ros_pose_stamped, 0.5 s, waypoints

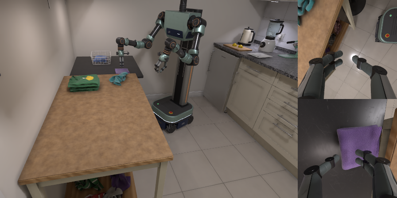R 598 -229 28, 6 13 -99, 40 90 15, 39, tips 0 -29 146, 12 27 147, -12 27 147. L 518 262 118, 23 -18 -96, -97 0 -23, 22, tips 0 20 145, 12 -19 146, -12 -19 146. Base. Camera 1434 1283 632, -54 -67 -50, -80 60 5
right_pose: {position: {x: 0.5982, y: -0.2295, z: 0.0281}, orientation: {x: 0.206, y: 0.976, z: 0.071, w: 0.017}}
right_gripper: {position: 0.0390}
right_thumb: {thumb_x: 0.0000, thumb_y: -0.0286, thumb_z: 0.1456}
right_index: {index_x: 0.0115, index_y: 0.0274, index_z: 0.1466}
right_middle: {middle_x: -0.0115, middle_y: 0.0275, middle_z: 0.1466}
left_pose: {position: {x: 0.5181, y: 0.2622, z: 0.1177}, orientation: {x: -0.690, y: 0.708, z: -0.145, w: 0.020}}
left_gripper: {position: 0.0224}
left_thumb: {thumb_x: 0.0000, thumb_y: 0.0204, thumb_z: 0.1451}
left_index: {index_x: 0.0115, index_y: -0.0193, index_z: 0.1464}
left_middle: {middle_x: -0.0115, middle_y: -0.0190, middle_z: 0.1463}
base: {forward: 0.0000, left: 0.0000, turn_left: 0.000}

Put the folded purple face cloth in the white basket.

right_pose: {position: {x: 0.5949, y: -0.2353, z: 0.0249}, orientation: {x: 0.206, y: 0.976, z: 0.071, w: 0.016}}
right_thumb: {thumb_x: 0.0000, thumb_y: -0.0287, thumb_z: 0.1456}
right_index: {index_x: 0.0115, index_y: 0.0276, index_z: 0.1465}
right_middle: {middle_x: -0.0115, middle_y: 0.0276, middle_z: 0.1465}
left_pose: {position: {x: 0.5183, y: 0.2627, z: 0.1175}, orientation: {x: -0.691, y: 0.708, z: -0.145, w: 0.020}}
left_gripper: {position: 0.0220}
left_thumb: {thumb_x: 0.0000, thumb_y: 0.0208, thumb_z: 0.1457}
left_index: {index_x: 0.0115, index_y: -0.0198, index_z: 0.1470}
left_middle: {middle_x: -0.0115, middle_y: -0.0195, middle_z: 0.1465}
base: {forward: 0.0000, left: 0.0000, turn_left: 0.001}
